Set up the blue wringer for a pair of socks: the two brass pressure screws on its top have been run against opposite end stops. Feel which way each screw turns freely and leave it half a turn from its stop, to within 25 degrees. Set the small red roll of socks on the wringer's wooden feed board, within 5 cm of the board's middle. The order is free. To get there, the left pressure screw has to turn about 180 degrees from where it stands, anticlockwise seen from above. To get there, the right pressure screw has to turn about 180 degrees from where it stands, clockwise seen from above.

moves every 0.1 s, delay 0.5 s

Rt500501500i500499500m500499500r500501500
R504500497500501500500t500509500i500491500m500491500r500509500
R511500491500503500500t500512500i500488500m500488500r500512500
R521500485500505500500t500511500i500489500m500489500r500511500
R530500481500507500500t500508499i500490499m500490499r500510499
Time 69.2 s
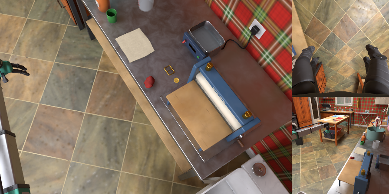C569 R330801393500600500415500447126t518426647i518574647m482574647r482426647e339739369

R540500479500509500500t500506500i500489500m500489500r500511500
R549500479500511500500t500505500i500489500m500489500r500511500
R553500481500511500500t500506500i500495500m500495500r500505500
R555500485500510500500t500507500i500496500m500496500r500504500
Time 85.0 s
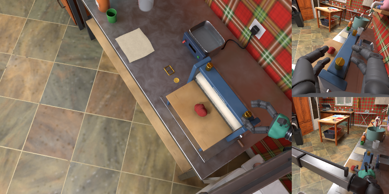C569 R603746330427538557554481582058t518463647i518537647m482537647r482463647e625723284

hold
hold
Rm500491500r500509500
Rm500493503r500507503
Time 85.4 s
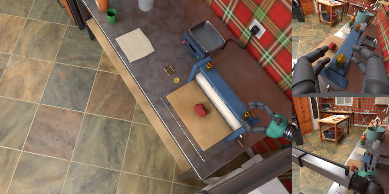C569 R603749330428542555552481583058t518463647i518537647m482537647r482463647e625723285

Rm500484497r500516497
Rm500484496r500516496
Rm500484496r500516496
Rm500485495r500515495
Rm500485494r500515494
Rm500485494
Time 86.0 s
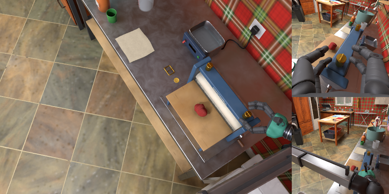C569 R603749330428542555552481583058t518463647i518537647m482529648r482471648e625723285

Rr500514495
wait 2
R500500500500503500500
R500500500500507500500
R499500500500511500500
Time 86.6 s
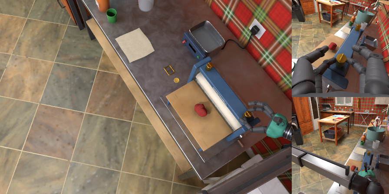C569 R603749330428542555552481583058t518463647i518537647m482520645r482481644e625723286

R499500500500514500500
R499500500500518500500
R499500500500522500500
R499500500500525499500
R499500501500527499500
R499500501500527500500
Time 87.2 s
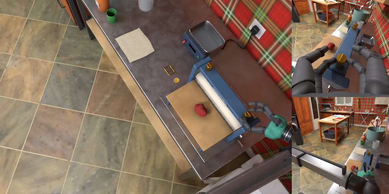C569 R603749330433543561560482578058t518463647i518537647m482520645r482481644e621723282

R499500501500527500500
R499500501500528499500
R499500501500528499500
R500500502500527499500
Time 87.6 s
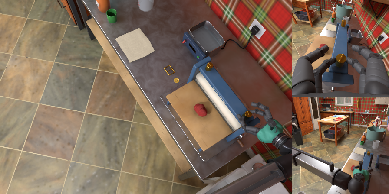C569 R603749331460543581584482551058t518463647i518537647m482520645r482481644e602723269

R500500502500527499500
R500500501500528500500
R501500501500528500500
R501501502500527499500
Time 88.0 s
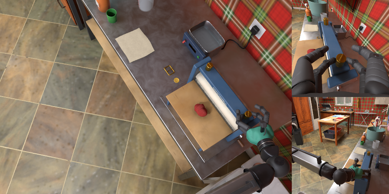C569 R603749332497543590598482512058t518463647i518537647m482520645r482481644e580723265

R501501501499527499500
R501500501500524499500
R501500501500521500500
R501501501500520500500
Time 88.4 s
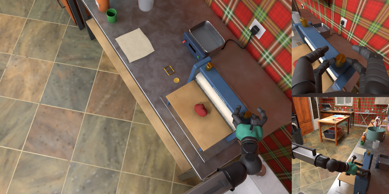C569 R604749332534543584594482471058t518463647i518537647m482519644r482480644e559723269

R501500502499520500500
R502500501499520500500
R502500501500521500500
R502500501500525500500
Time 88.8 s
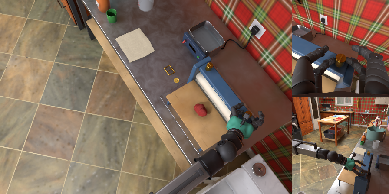C569 R604749332563543565577482438058t518463647i518537647m482519644r482480645e544723278

R503500501499527500500
R503500501499528500500
R503500501499529500500
R503500501499529500500
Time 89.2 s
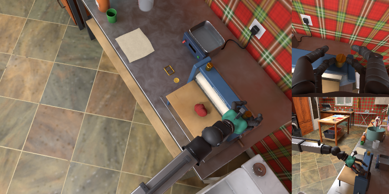C569 R605749332579543544555482419058t518463647i518537647m482519644r482480644e537723290

R504500500500528500500
R504500500500528500500
R503500500499528500500
R504500500499528500500
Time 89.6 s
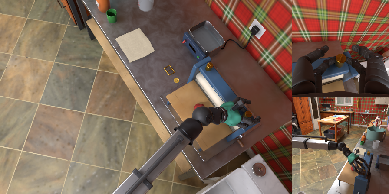C569 R605749331590543509519482404058t518463647i518537647m482519644r482480644e533723310

R503499499499527500500
R503499499499524500500
R502500499499519501500
R501500499499513501500
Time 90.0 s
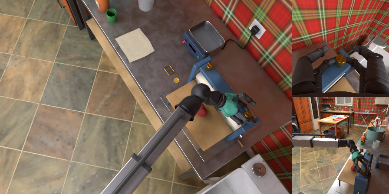C569 R606749331586543472478482404058t518463647i518537647m482520644r482480644e538723331

R500500499499509501500
R500500499
hold
hold
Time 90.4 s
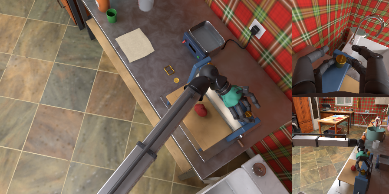C569 R606749330570542443445482419058t518463647i518537647m482520645r482481644e548723347

R500499499m500492497r500508498
R500497500499500499500m500499500r500501500
R499492501497500497500t500498500i500502500m500501500r500499500
R496487505495500496500t500497500i500503500m500502500r500498500
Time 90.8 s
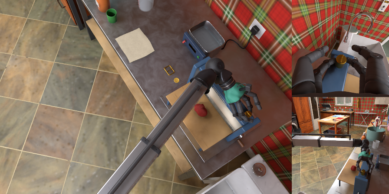C569 R606749330564542436437481425058t518463647i518537647m482520645r482481644e551723350

R491486513494499495500t500499500i500501500m500502500
R486486522495497495500t500502500i500498500
R479489532496496496500t500503500m500510501r500490501
R474493541498495497500m500512501r500487501
R472497545499494499500m500511501r500488502
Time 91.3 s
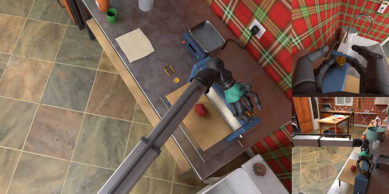C569 R606747330565538434436481426060t518462647i518538647m482521645r482479645e550723352

R472499544499494500500r500492501
R472500544500495500500
R472500545500495500500m500502500
R472501545500494500500
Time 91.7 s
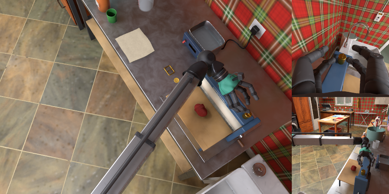C569 R600742340570530435438480424059t518463647i518537647m482524645r482477645e542723360

R473502543501494501500
R476505538502495502500
R481508531502496504500
R488512521503497506500
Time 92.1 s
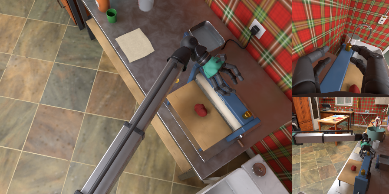C569 R586741362576529441445480419057t518463647i518537647m482535646r482465646e525723379

R493515512504498506500
R497513505504499506500
R500510502503500505500
R501506500
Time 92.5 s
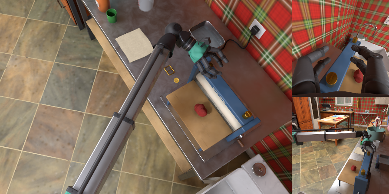C569 R575742381580531448452480414057t518463647i518536647m482536646r482464646e514723391

R500502500501500501500
hold
hold
R499500500
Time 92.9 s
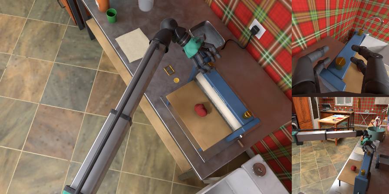C569 R572748386578541452456481412057t518463647i518536647m482536646r482464646e514723393

R498500500
R498500500
R499500500
R499500500
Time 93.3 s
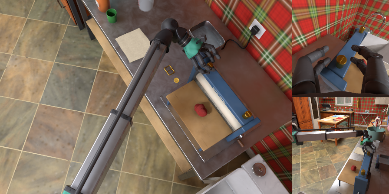C569 R572749386577542452456481412057t518463647i518536647m482536646r482464646e514723393

hold
hold
hold
Rm500491501r500509501
Rm500485497r500516497
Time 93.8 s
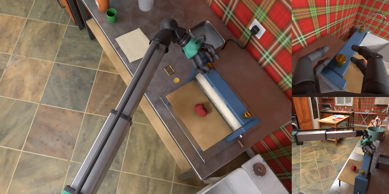C569 R571749386577542453456481412057t518463647i518536647m482536646r482464646e513723393

Rm500484497r500516497
Rm500484496r500516496
Rm500485495r500515495
Rm500485494r500515494
hold
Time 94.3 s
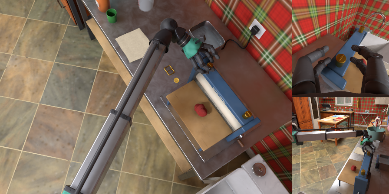C569 R571749386577542453456481412057t518463647i518536647m482529646r482471647e513723393

hold
Rr500514495
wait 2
R499500500500497500500
R499500500500494500500
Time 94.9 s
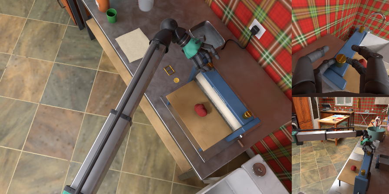C569 R571749386577542453456481412057t518463647i518536647m482520644r482481644e513723392

R499500500500490500500
R499500500500486500500
R499500499500482500500
R499500499500478500500
R499500499500475500500
R499500499500474500500
R499500499500473500500
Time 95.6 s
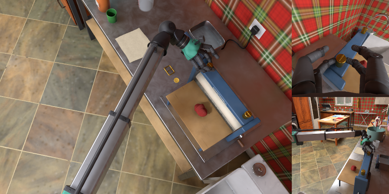C569 R571749386582542462467481408057t518463647i518536647m482520643r482480644e509723385

R499500499500473500500
R499500499500473500500
R499501499500473500500
R499501499500473501500
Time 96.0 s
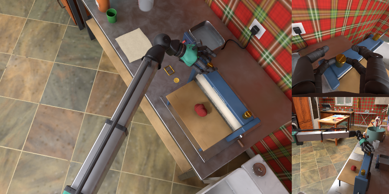C569 R571749387590542492500481402057t518463647i518536647m482519643r482480644e504723366

R499501499500473501500
R500501499500475500500
R500500499500477500500
R500500499500478500500
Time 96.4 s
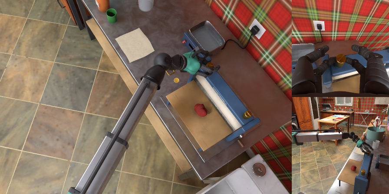C569 R571749387586542529539481410057t518464647i518536647m482520643r482481644e506723345

R500501499500480500500
R500501499500480500500
R500501499500479500500
R501501499500478500500
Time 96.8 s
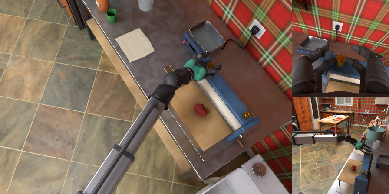C569 R570749387568543559571481432057t518464647i518536647m482520643r482481644e515723329

R500501500500476500500
R501500500500474500500
R501500500500473500500
R501500500500472500500
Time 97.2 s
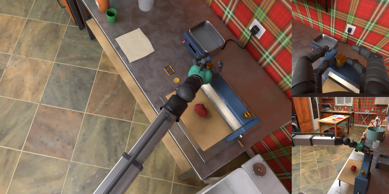C569 R570749387547543577588482457057t518464647i518536647m482520643r482481644e527723319

R500500500500472500500
R501500500500472500500
R501500500500472500500
R500500501500473500500
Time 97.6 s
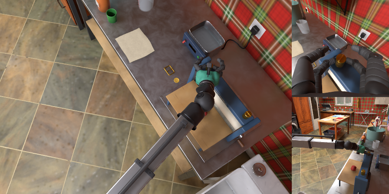C569 R569749387516543589598482491057t518464647i518536647m482520643r482481644e544723314

R500501501500473500500
R500501501499472500500
R501500501499472500500
R501500501500472500500
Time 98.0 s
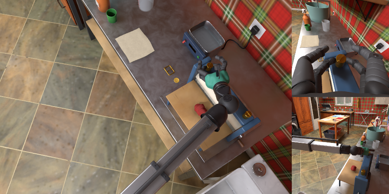C569 R569749387479542588593481531057t518464647i518536647m482519643r482480644e566723316

R500500501500474500500
R500500501499478500500
R500500501499482500500
R499500500500487500500
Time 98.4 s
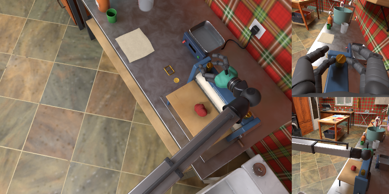C569 R568749386446542572573481566057t518464647i518536647m482519643r482480644e585723327

R499500500500492499500
hold
R499500500
hold
